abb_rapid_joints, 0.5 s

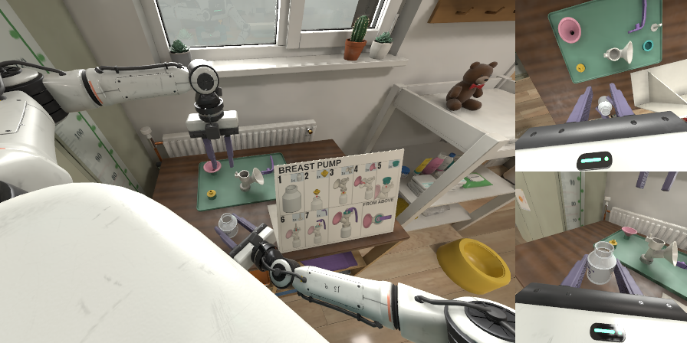R joints 60 -9 -123 77 -50 -21 -58, 305 313 69, 13 93 -36, 99 -14 0, 59. L joints 100 79 -101 109 93 -86 72, 402 401 223, 1 -4 -100, 68 -73 4, 42. Torso joints 367. Base. Head 38 46. Camera 133 50 627, 55 43 -72, 62 -79 0
T_ROB_R: MoveAbsJ [60.5,-8.8,-123.2,77.4,-49.7,-20.6,-58.1], vmax, fine, tool0;
T_ROB_R: g_MoveTo 58.8;
T_ROB_L: MoveAbsJ [99.9,79.0,-101.0,108.5,93.3,-86.4,72.3], vmax, fine, tool0;
T_ROB_L: g_MoveTo 42.0;
Set_torso [367.0];
Set_base [0.0,0.0,0.0];
Set_head [38.1,45.9];

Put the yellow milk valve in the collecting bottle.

T_ROB_R: MoveAbsJ [52.9,-8.5,-119.5,70.2,-61.6,-16.2,-53.7], vmax, fine, tool0;
T_ROB_R: g_MoveTo 48.8;
T_ROB_L: MoveAbsJ [87.2,78.7,-105.8,92.2,95.9,-77.2,48.0], vmax, fine, tool0;
T_ROB_L: g_MoveTo 38.0;
